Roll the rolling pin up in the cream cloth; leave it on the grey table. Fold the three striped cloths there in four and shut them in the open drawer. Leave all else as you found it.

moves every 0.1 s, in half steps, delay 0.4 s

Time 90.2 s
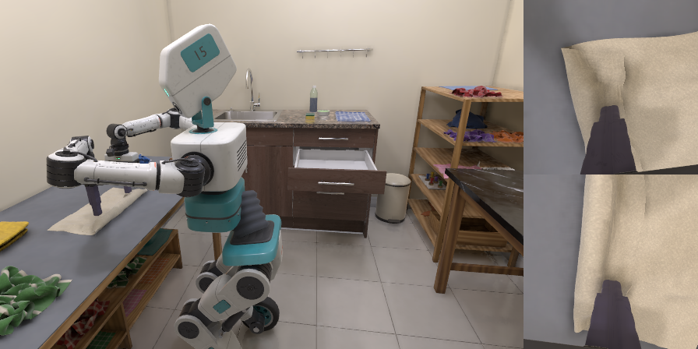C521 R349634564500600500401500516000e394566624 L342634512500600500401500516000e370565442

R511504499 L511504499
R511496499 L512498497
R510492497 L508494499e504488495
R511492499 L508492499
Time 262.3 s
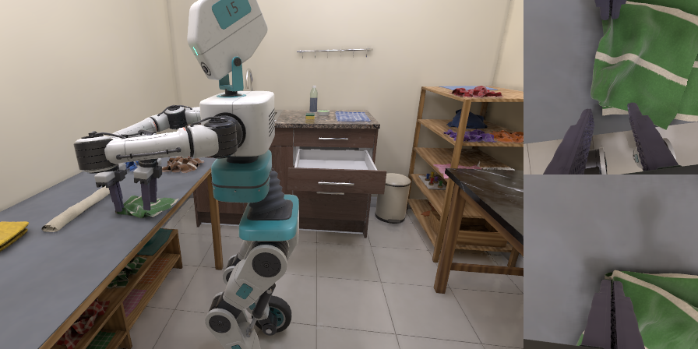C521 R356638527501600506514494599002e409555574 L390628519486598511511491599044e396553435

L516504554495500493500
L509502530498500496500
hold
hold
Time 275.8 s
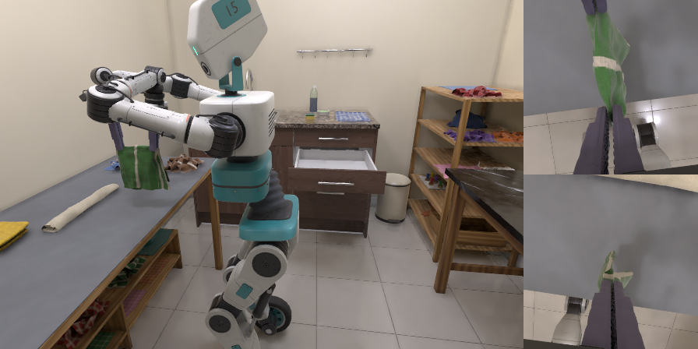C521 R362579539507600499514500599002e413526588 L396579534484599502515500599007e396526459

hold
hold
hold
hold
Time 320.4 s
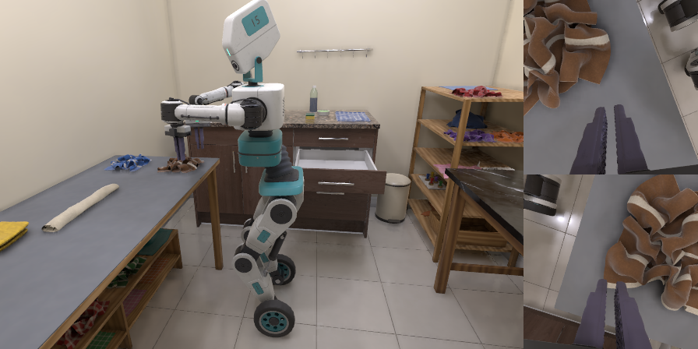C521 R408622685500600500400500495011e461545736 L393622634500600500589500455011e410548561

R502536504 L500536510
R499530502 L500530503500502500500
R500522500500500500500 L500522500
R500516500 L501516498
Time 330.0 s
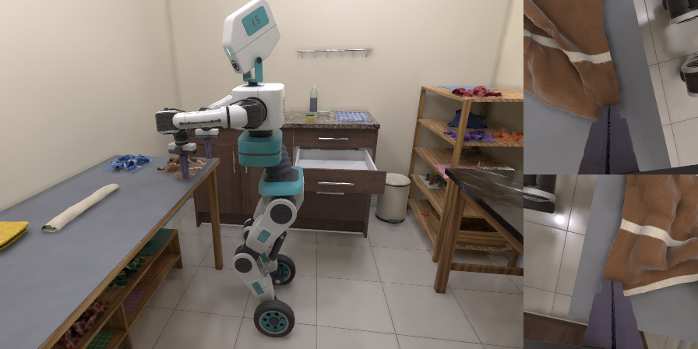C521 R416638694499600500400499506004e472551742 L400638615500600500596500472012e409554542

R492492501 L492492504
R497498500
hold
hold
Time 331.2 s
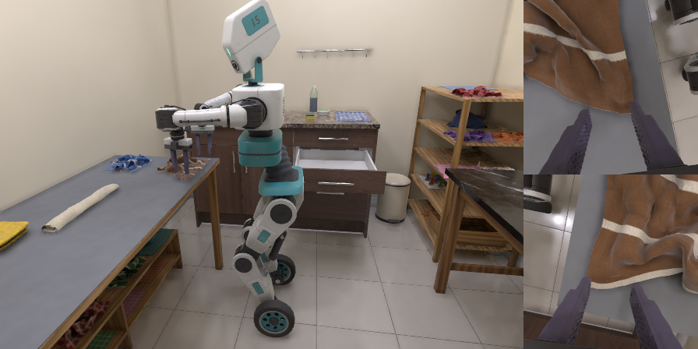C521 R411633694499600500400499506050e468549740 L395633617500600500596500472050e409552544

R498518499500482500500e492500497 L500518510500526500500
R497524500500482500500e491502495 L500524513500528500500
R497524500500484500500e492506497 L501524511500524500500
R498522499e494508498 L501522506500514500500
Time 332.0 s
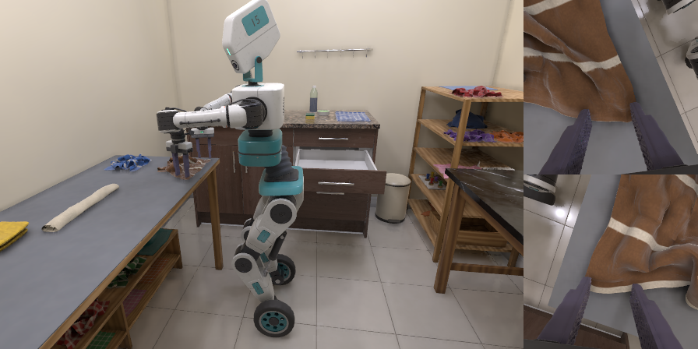C521 R410638694500600500400500493050e467550740 L395637619500600500589500454050e409554547

R500508500 L500508500
L500504500
hold
hold
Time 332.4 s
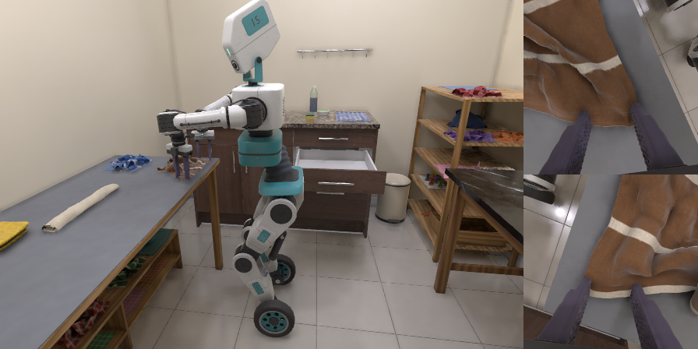C521 R410641694500600500400500492050e466551739 L395641619500600500588500453050e409556547

R500506500500500500493 L500504500500500500493
hold
R497506500 L499504502
L499504502500500500504
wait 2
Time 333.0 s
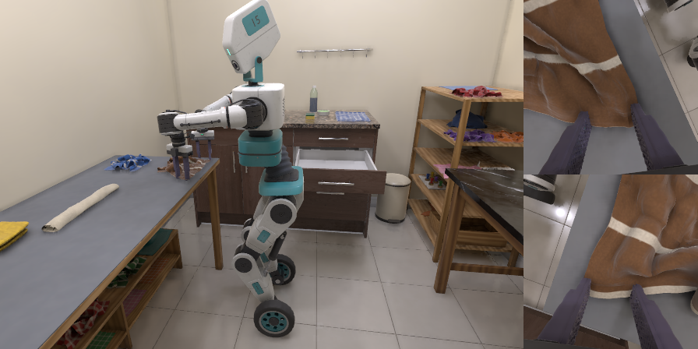C521 R410641694500600500400500492049e466551739 L395641619500600500588500453050e409557547

R497506500500500500494 L499504502500500500495
R496506499 L496504502
R494506501500500500494 L495504503500500500490
R493506499 L492504504
R493506499500500500495 L492504504500500500490
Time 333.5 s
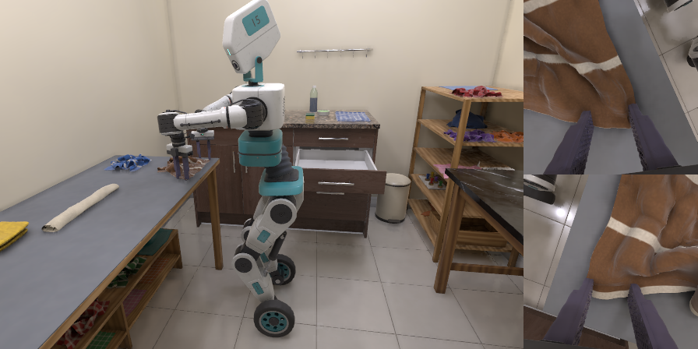C521 R410641694500600500400500492044e466551739 L395641619500600500588500453044e409557548

R492506501 L492504504
R492506501500500500494 L495504503500500500494
R490506500 L492504504
R493506499499500502495 L492504504502500501495
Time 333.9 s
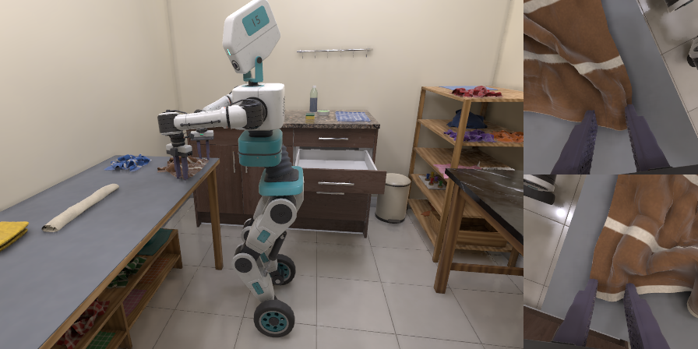C521 R410641694500600500400500492033e465551739 L395641620500600500588500453034e409557548

R490506500 L492504504
R492506501500500500494 L492504504500500500494
R490506500 L492504504
R490506500502500501495 L492504504500500500495
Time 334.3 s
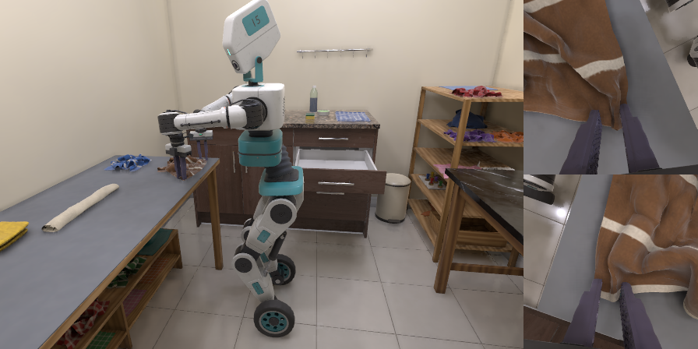C521 R408641694500600500400500492023e464551738 L394641620500600500588500453023e409557549

R490506500 L491504505
R492506501500500500497 L489504504502500501496
R490506500499500502500
R490506500 L493506499
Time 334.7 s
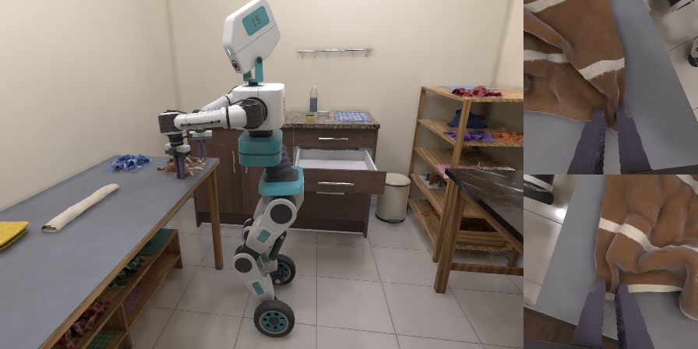C521 R407641694500600500400500492013e463551738 L393641621500600500588500452014e409557550

R490506500 L492506501
R490506500 L492504501
R490506500 L492504501499498502495
R490506500
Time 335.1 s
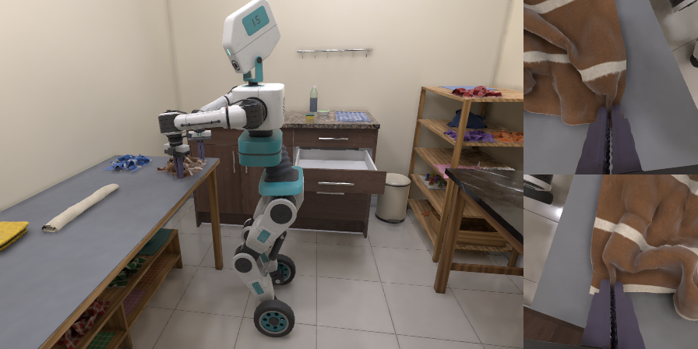C521 R406641694500600500400500492003e462551738 L392641622500600501588500452004e409558550

hold
hold
hold
hold
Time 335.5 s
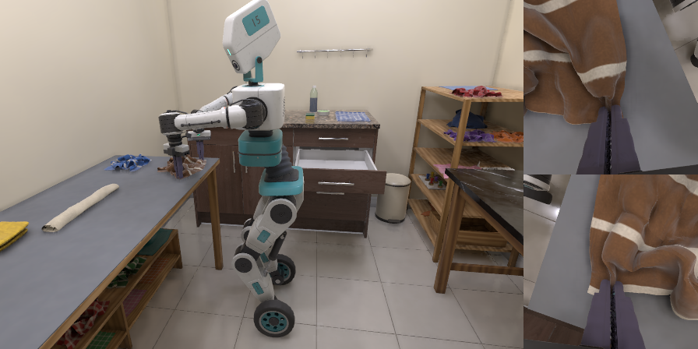C521 R405641694500600500400500492003e462551737 L391641622500600501588500452003e409558551

R494492501 L494492501
R494478501 L494476498e498480496
R497460498500504500500 L496458492500496500500e497470490
R498446493500506500500 L498448486500492500500e498466483
R493438487502510501500e495472496 L499438476500486500500e498466473
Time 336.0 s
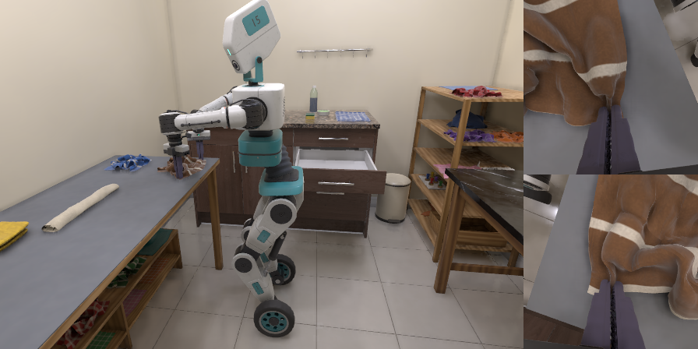C521 R405641694500600500400500492003e462551737 L391641622500600500588500453003e409558551

R494434482500514500500e491470493 L496432466498480499500e500466467
R492428478500516500500e489470491 L496428463498480499500e503462464
R493426477500514500500 L496426463498482499500e506462464
R495420473500512500500 L495420461500484500500e507458465
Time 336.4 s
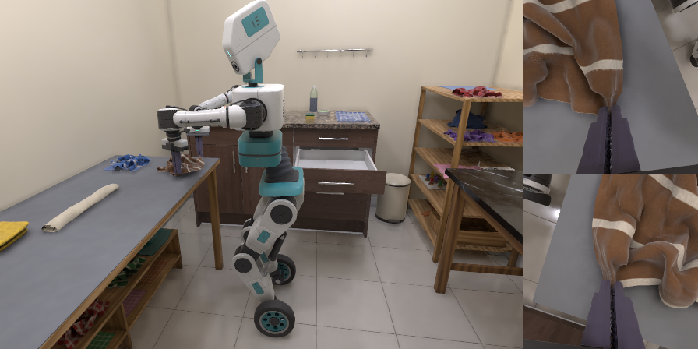C521 R404633693500600500400500494003e462549737 L390633621499600500590501455003e409552549

R496416469500510500500 L497416459500486500500e511458460
R497410465500508500500 L499410456500488500500e514456460
R499406463500508497500 L499408453498488499500e516456464
R499406463500508497500 L500406454498488499500e518454468
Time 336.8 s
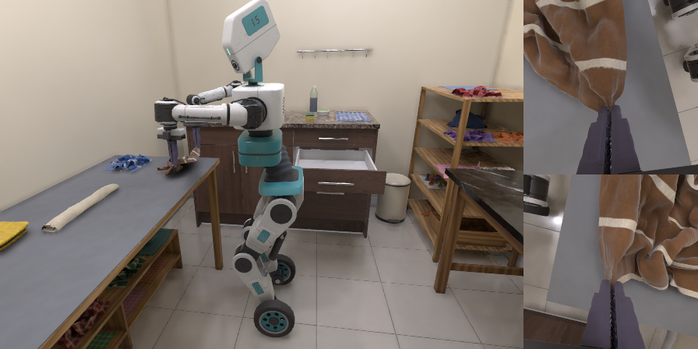C521 R402618689499600500400499505003e460543736 L389618613499600500595501469003e410544541

R500410464500508500500 L504408457500490497500
R503416467 L507414462498494499500
R507422472500502500500 L509422466500496500500
R516428477500502500500 L517428472
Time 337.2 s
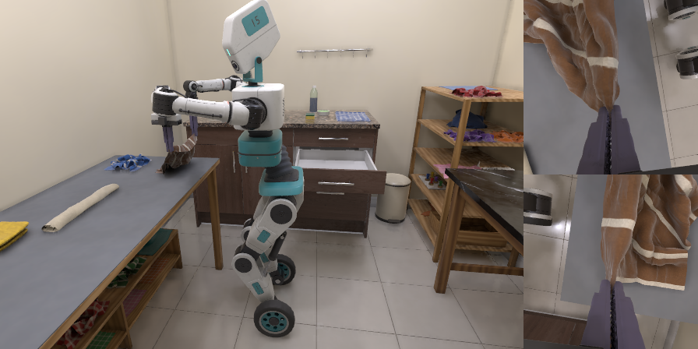C521 R402598681500600500401500512003e457535732 L388598603499600500598501478003e413534532

R525432479500502503500 L527432475499500502500
R539436480501500506500e517466495 L540436478499500504500e526458477
R550442481e523466500 L550442478501500506500e536448470
R558456482502500504500 L555456479501500506500e535458469
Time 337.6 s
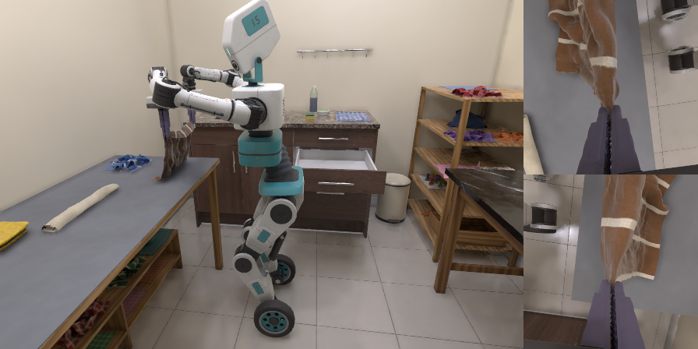C521 R402581675499600500401499515003e454527727 L389581596499600500599501483003e417526526

R558472485502500504500 L556472483500500503500e527476473
R558488487500500503500 L558488487
R560500489499500502500 L560502489500500500500
R561508490 L563508488
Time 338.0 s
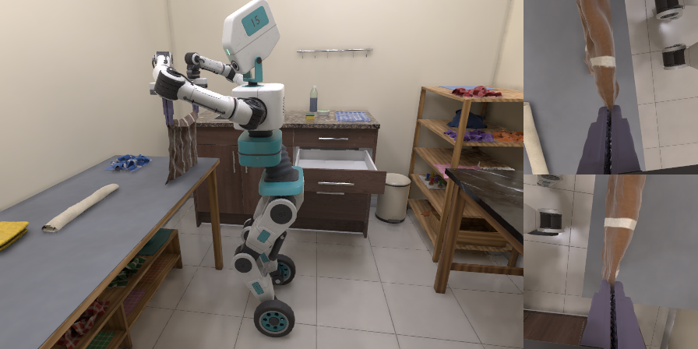C521 R410565670497600501401496516003e457520726 L398565590496600501599504484003e423518520

R561510490500500500500 L563510488500500500500
R553508491 L553510491500500500500
R541508494 L539506493
R521504496 L521504496500500500500
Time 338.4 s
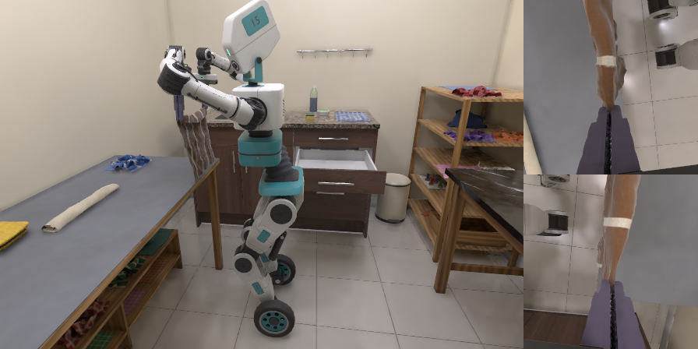C521 R422561667493600501402493516003e462518729 L409561587494600501598506484003e428514515

R506502499
L500500500
hold
hold
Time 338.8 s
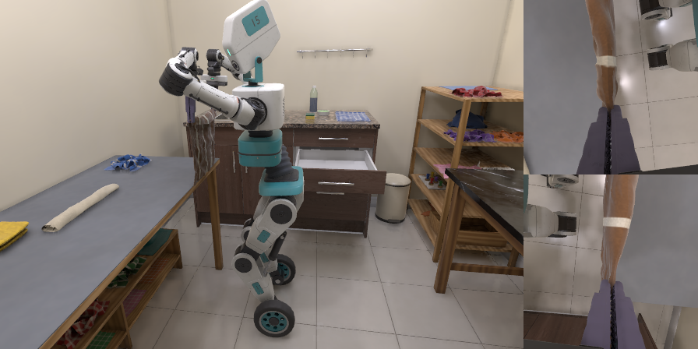C521 R435564665493600501402492516003e466518731 L422563585493600501598507484003e430514511

hold
hold
hold
hold
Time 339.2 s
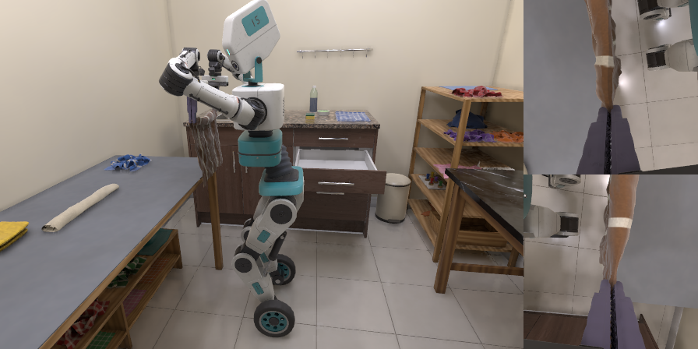C521 R436564665493600501402493516003e466518731 L423563584493600501598507484003e430514511

hold
hold
hold
hold
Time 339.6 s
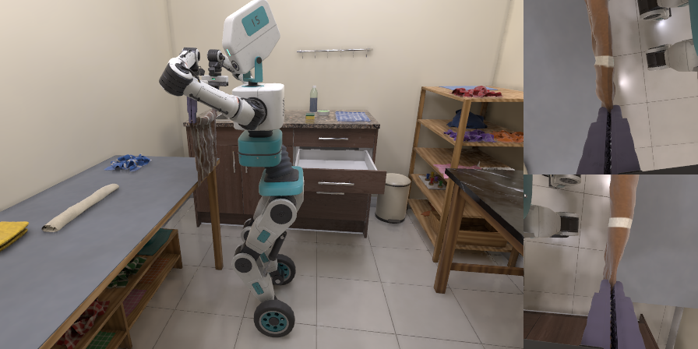C521 R436564665493600501402493516003e466518731 L423563584493600501598507484003e430514511

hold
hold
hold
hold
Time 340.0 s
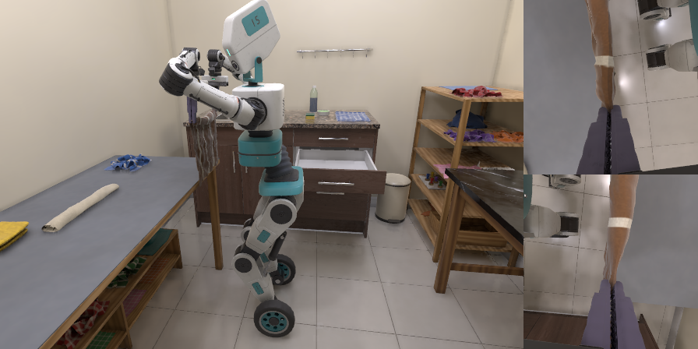C521 R436564665493600501402493516003e466518731 L423564584493600501598507484003e430514511

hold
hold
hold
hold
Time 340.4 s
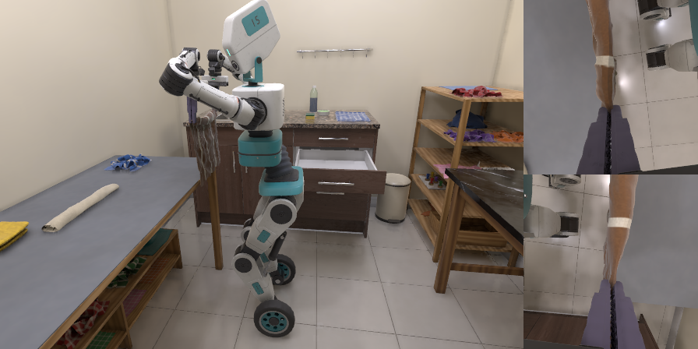C521 R436564665493600501402493516003e466518731 L423564584493600501598507484003e430514511

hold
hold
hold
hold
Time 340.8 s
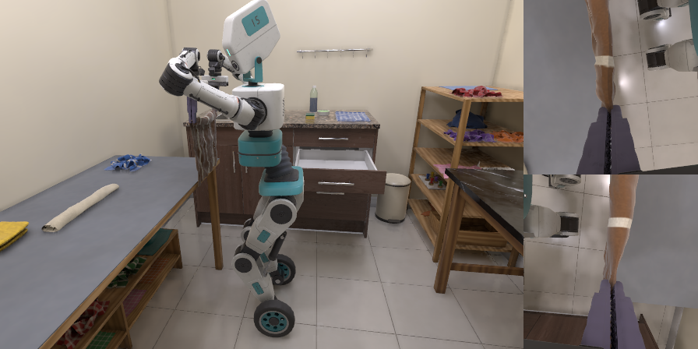C521 R436564665493600501402493516003e466518731 L423564584493600501598507484003e430514511

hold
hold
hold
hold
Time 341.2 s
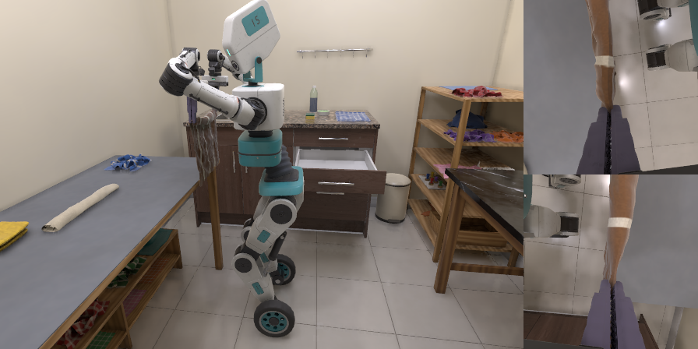C521 R436564665493600501402493516003e466518731 L423564584493600501598507484003e430514511

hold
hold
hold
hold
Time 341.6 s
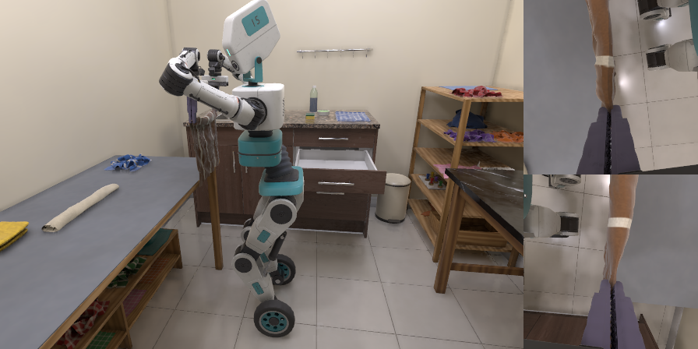C521 R436564665493600501402493516003e466518731 L423564584493600501598507484003e430514511

R501518498 L500518500e501502496
R503538500 L502540501e498510493
R503556500 L501556498e493520492
R502566501 L503566500e491526493
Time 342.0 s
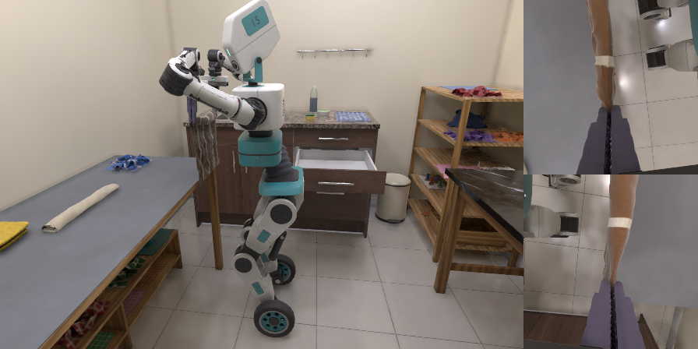C521 R436564665493600501402493516003e466518731 L423564584493600501598507484003e430514511

R502574501 L503574500e488530493
R503578500 L503578500e487532494
R503580500 L503580500e488532496
R503580500e497528508 L500580500e487532497
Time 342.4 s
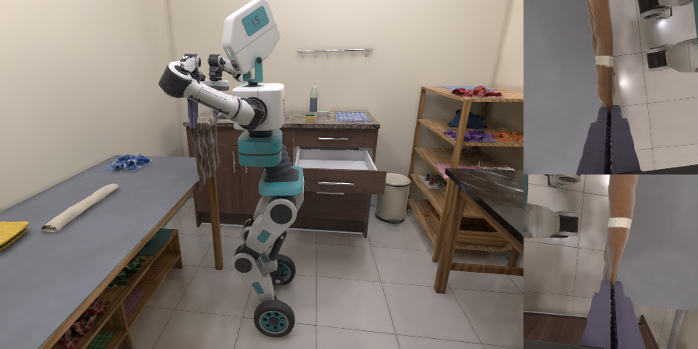C521 R436571665493600501402493516003e466521732 L423571584493600501598507484003e430516510

R500576500e495526506 L500574500
R499570502e493526505 L500568500
R490562503500500503500 L492564501
R479556504499500504500 L479558504500500503500
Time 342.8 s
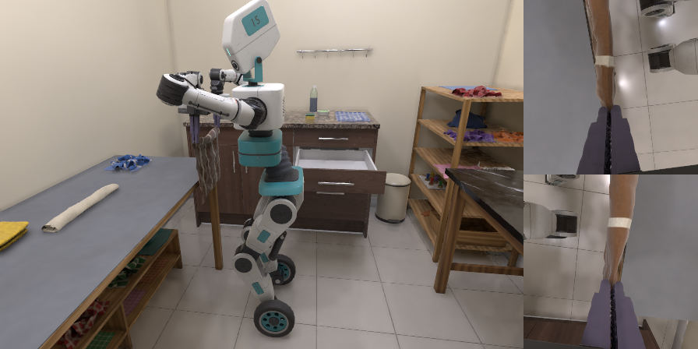C521 R437588665493600501402493516003e465528735 L424588584493600501598507484003e427523509

R466552504501500506500 L465552506501500506500
R457546506501500506500 L454546507502500507500
R450540509501500506500 L448540507502500507500
R444536509501500506500 L444536509502500507500
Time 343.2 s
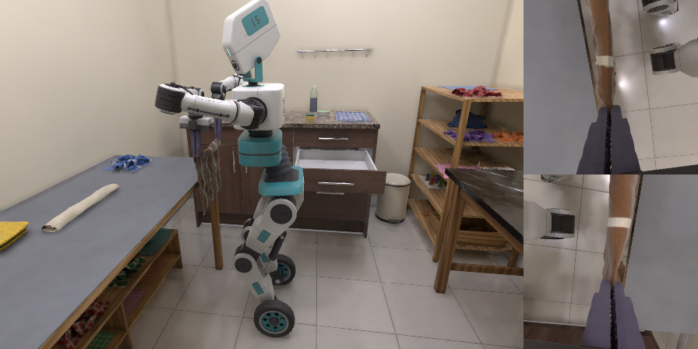C521 R436604665493600502402493516003e463533736 L423604584493600501598507484003e424530509

R439532510501500508500 L440532511502500507500
R436530510501500508500 L436530510501498508500e490508515
R433522511501500508500e483504489 L433522511501498508500e490508515
R432514512e482498488 L430512511502500507500e492508517
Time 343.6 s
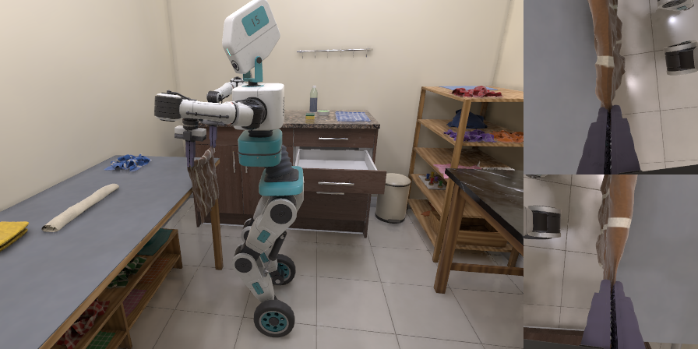C521 R427614666489599502402489516003e460539735 L414614586489599502598511484003e421536510

R430504511501500506500 L430506511501500506500
R430500511502500507500 L430500511499500507500
R426498513501500508500 L428496514502500507500
R423496513499500507500 L423496513502500507500
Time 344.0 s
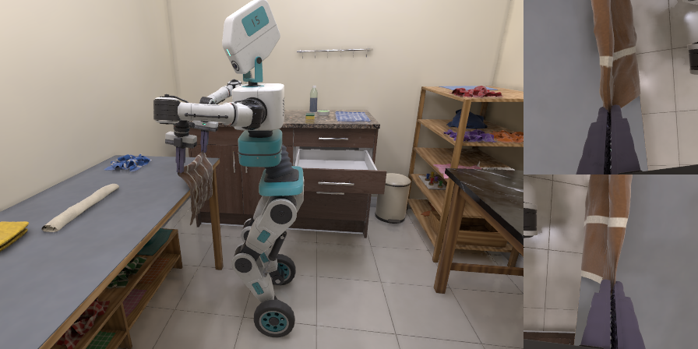C521 R413621669484599503403484516003e456541733 L400621588484599502597516484003e419539513

R420496514501500506500 L419496512502500507500
R419496512502500507500 L418496514501500508500
R419494512501500508500 L418494514501500508500e488502531
R420494514501500508500 L420494514502500507500e488498534
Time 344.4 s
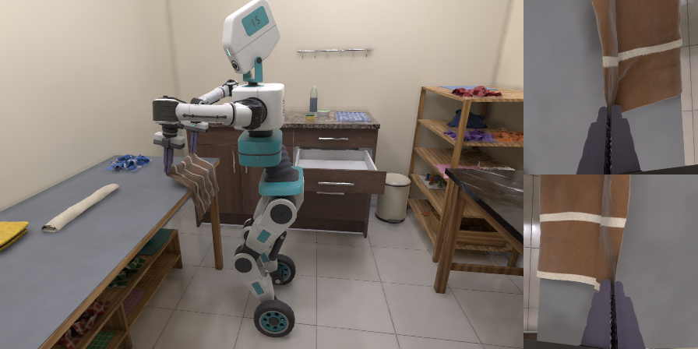C521 R397622671480598503403480516003e452542730 L385621591481598503597520484003e417541517

R422496515 L422494512502500507500
R424496512501500506500 L424496512501500506500
R429494510501500506500e477496471 L429496513501500506500
R436494510501500506500 L434494512501500508500
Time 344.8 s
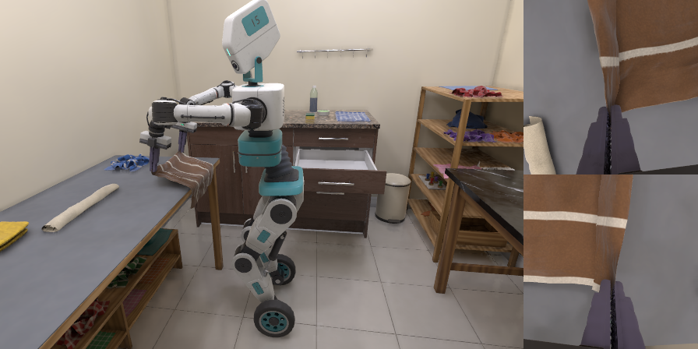C521 R382621674477597504404477516003e446542725 L369621593477597504596523484003e414542524

R441494510501500506500 L441494510
R448496507501500506500 L448496507501500506500
R458498508 L458498508
R468498505502500504500 L468498505e497496526
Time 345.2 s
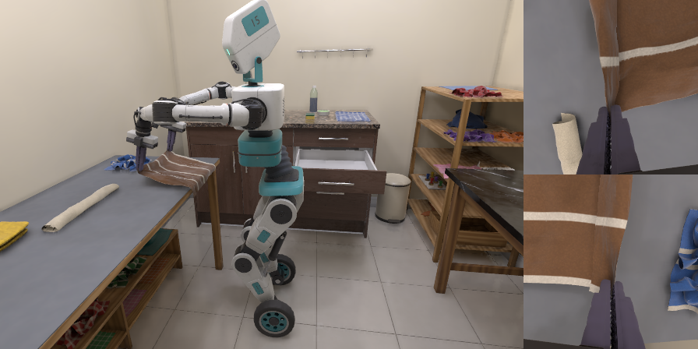C521 R363620677473596504405473516003e440543719 L350620596473596505595527484003e411544533

R482498504 L482498504e500498513
Le500500503
R500500500
hold
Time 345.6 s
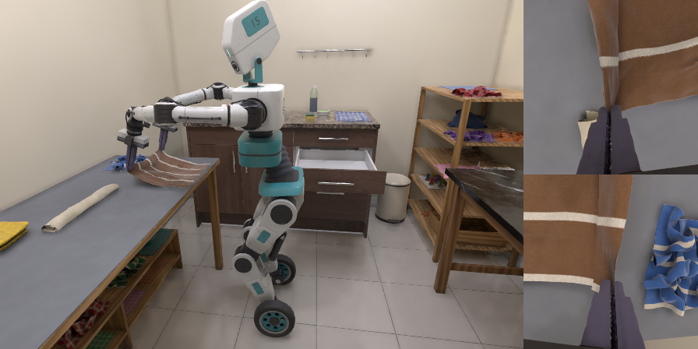C521 R352619679471595505406470516003e436544713 L339619598470595505594530484003e410546540

hold
hold
hold
hold
